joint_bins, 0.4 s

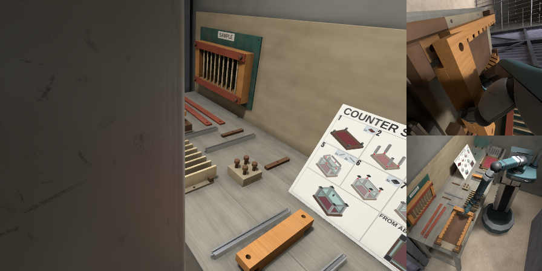R joints 44 73 85 -26 -51, 519 -469 58, -8 -57 -81, 99 -10 -3, 34, tips 16 22 124, 21 71 125, 4 71 125. Torso joints 870. Base. Camera -251 -36 482, 66 -57 -49, -64 -77 3

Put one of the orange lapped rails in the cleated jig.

129 130 130 124 127 50 128 128 128 128 128 128 128 128 128 128 128 128 128
